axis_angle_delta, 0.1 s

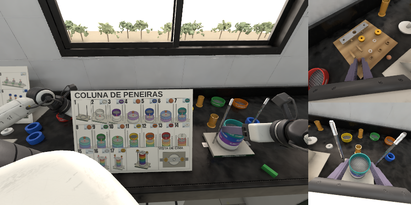R 599 50 1009, 50 51 -69, 71 -70 0, 81. L 262 632 925, 52 14 -84, 27 -96 0, 17. Base. Head 43 35. Camera 134 60 1366, 60 56 -57, 68 -73 0

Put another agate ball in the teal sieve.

right position: 0.0 0.0 -0.2; rotation: -0.65 0.75 -0.11 0.3; gripper: 9.6
left position: 0.0 0.0 -0.1; rotation: -0.39 0.92 -0.08 0.1; gripper: 1.2
base: 0.0 0.0 0.0
